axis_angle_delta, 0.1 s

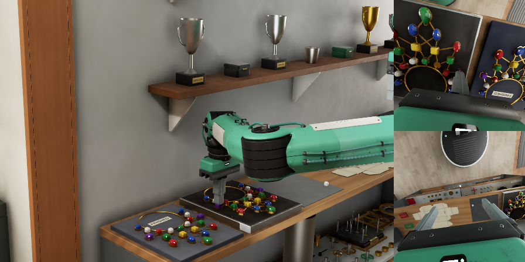R 401 -135 313, 0 0 -100, 0 100 0, 110. L 646 349 47, 1 0 -100, -1 100 0, 0. Camera -387 1483 671, 68 -68 -27, -71 -71 2

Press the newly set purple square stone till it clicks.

right position: 0.0 0.0 0.0
left position: 0.0 0.0 -1.0; rotation: 0.41 0.91 -0.06 0.2
